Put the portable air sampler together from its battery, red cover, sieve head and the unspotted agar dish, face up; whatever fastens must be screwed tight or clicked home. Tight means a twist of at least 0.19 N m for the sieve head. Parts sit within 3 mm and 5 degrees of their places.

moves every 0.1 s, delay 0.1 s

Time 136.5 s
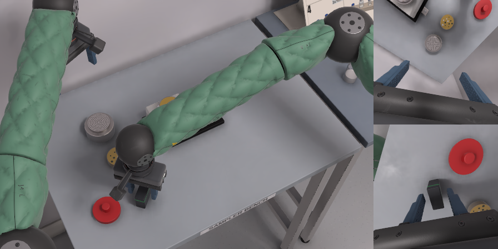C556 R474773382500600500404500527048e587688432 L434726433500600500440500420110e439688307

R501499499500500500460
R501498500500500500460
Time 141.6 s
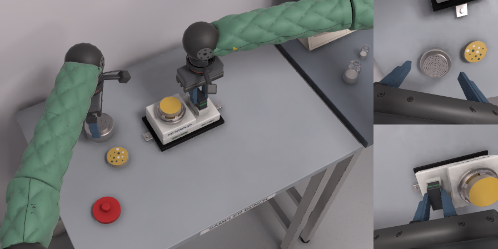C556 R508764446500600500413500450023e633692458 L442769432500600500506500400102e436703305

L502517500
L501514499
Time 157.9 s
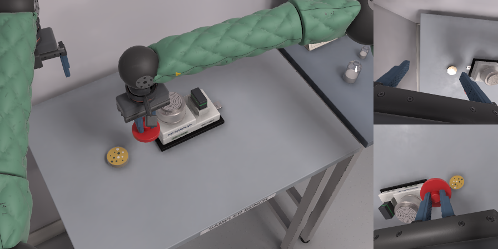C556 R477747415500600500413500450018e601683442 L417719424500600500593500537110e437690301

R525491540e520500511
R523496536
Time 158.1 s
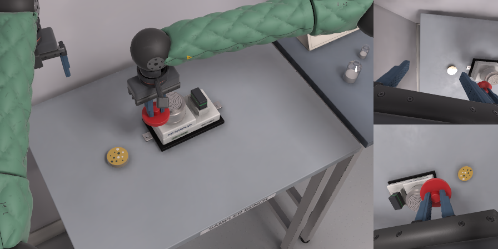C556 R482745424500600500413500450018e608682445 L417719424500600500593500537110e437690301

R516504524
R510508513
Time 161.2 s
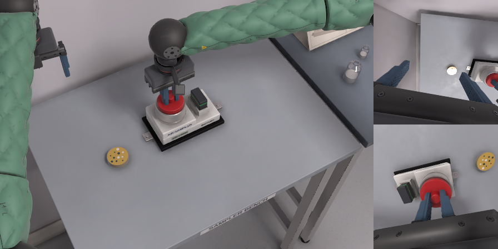C556 R489751436500600500413500450018e616686450 L417719424500600500593500538110e437690300

hold
hold
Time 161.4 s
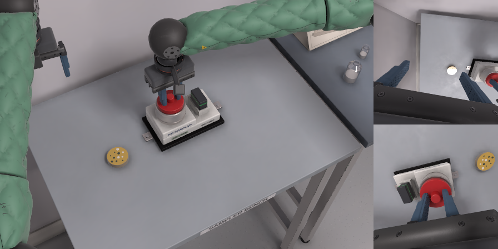C556 R489751436500600500413500450035e616686450 L417719423500600500593500538110e437690300

R502498499
R502492499
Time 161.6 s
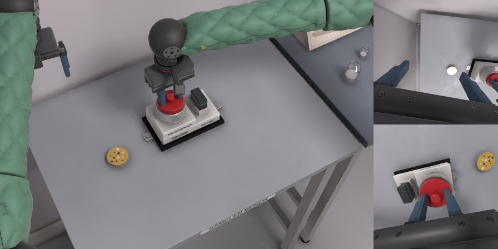C556 R489751436500600500413500450035e616686450 L417719424500600500593500538110e437690300

R502483499
R507472496
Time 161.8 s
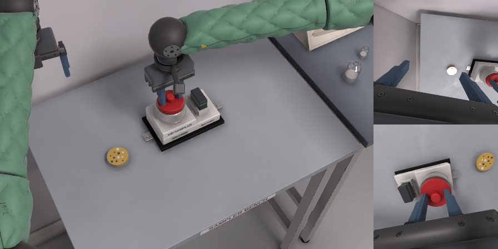C556 R489750436500600500413500450035e616685450 L417719424500600500593500538110e437690300

R513466492500500500540
R519463488500500500540e508483499
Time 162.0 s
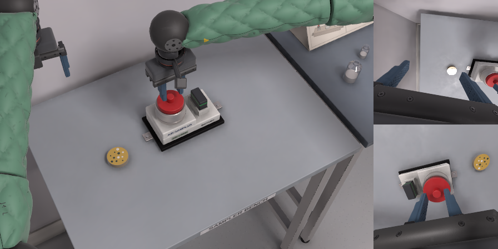C556 R491743435500600500413500450035e617683450 L417719424500600500593500538110e437690300

R523462485500500500540
R523467486500500500540
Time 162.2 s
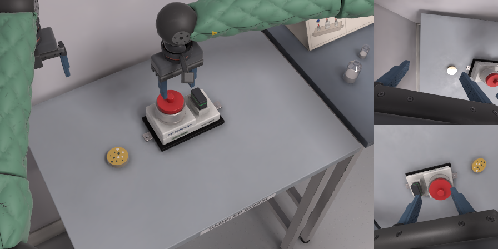C556 R495735432500600500413500450073e620677450 L417719424500600500593500538110e437690300

R521473487500500500531
R515481490
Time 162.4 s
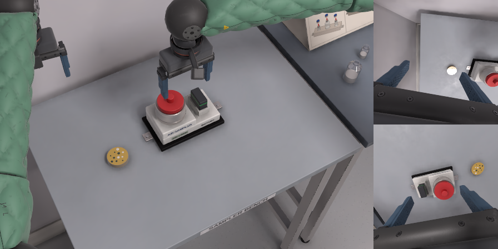C556 R500729429500600500413500450110e625673451 L417719423500600500593500538110e437690300

R510487493
R506493496
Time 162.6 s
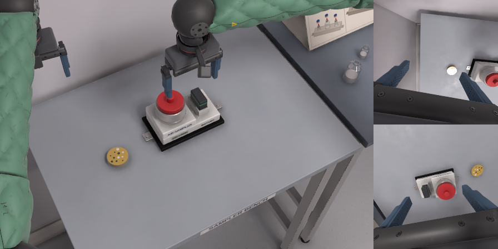C556 R503725427500600501413500450110e627671451 L417719424500600500593500538110e437690300

hold
hold
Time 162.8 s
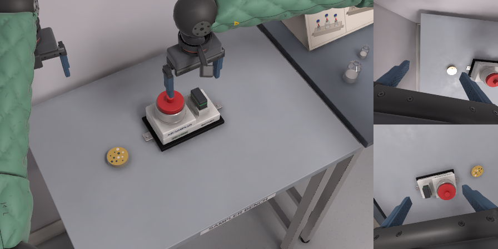C556 R503724426500600500413500450110e628670451 L417719424500600500593500538110e437690300

hold
hold
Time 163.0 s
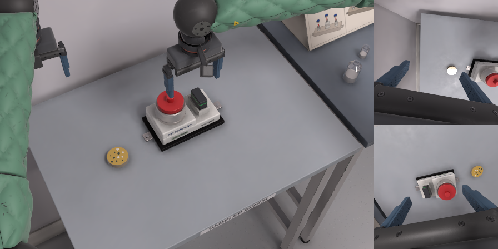C556 R503724427500600500413500450110e628670451 L417719424500600500593500538110e437690300

hold
hold
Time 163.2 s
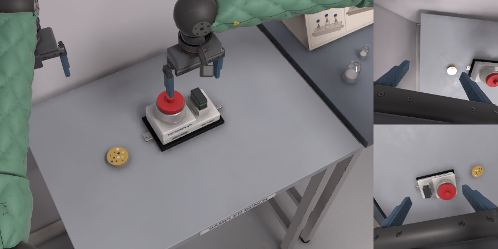C556 R503724427500600500413500450110e628670451 L417719424500600500593500538110e437690300

hold
hold
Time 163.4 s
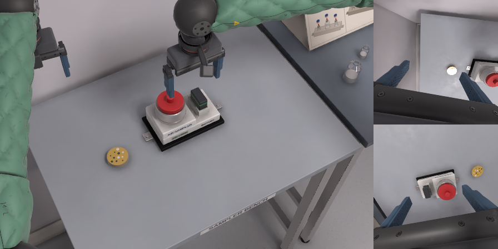C556 R503724427500600500413500450110e628670451 L417719424500600500593500538110e437690300

hold
hold
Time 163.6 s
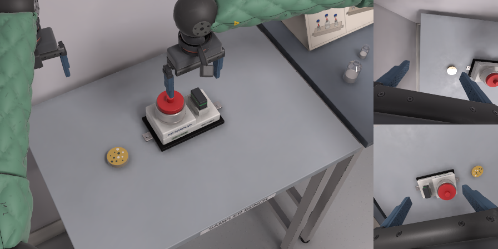C556 R503724427500600500413500450110e628670451 L417719424500600500593500538110e437690300

done
